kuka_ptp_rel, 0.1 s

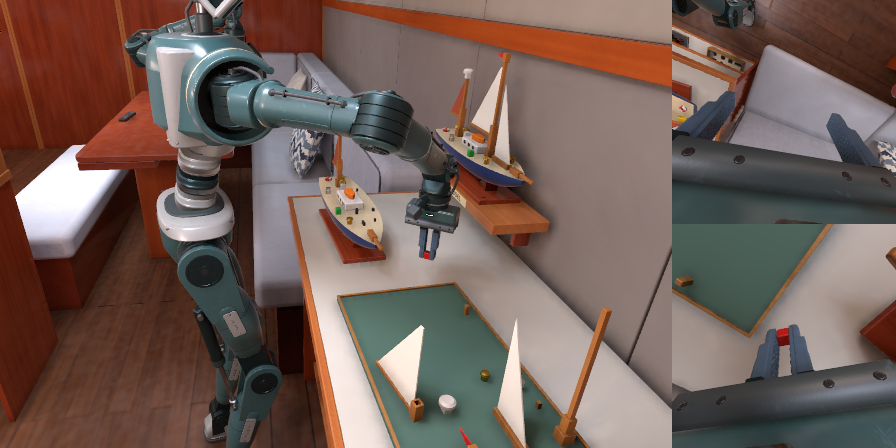R joints 95 58 -123 97 89 -61 -3, 447 -335 89, 0 -1 -100, -67 74 0, 13. L joints 89 122 -60 130 -69 111 -168, 174 458 360, 1 -1 -100, 0 100 -1, 110. Torso joints 483. Base. Camera -106 -1139 629, 33 83 -44, 93 -36 2

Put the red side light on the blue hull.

R: PTP_REL {A1 0.48, A2 -3.18, A3 0.34, A4 1.56, A5 0.16, A6 -0.48, A7 -2.73}
R: GRIP(0.3)
L: PTP_REL {A1 -0.22, A2 0.18, A3 -0.12, A4 0.14, A5 -0.09, A6 -0.34, A7 -0.09}
SET_torso({t1 1.2})
